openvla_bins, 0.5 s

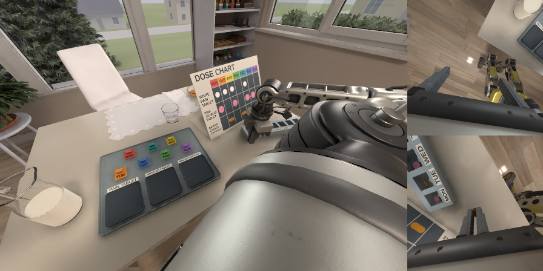R 193 16 550, 0 70 72, 13 71 -69, 8. L -360 238 -57, 0 70 72, 67 -53 52, 110. Base. Head -48 46. Camera 1233, 0 -70 -72

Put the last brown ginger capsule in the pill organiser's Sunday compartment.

211 94 161 128 123 122 16 128 128 128 128 128 128 255 128 128 128 128 128
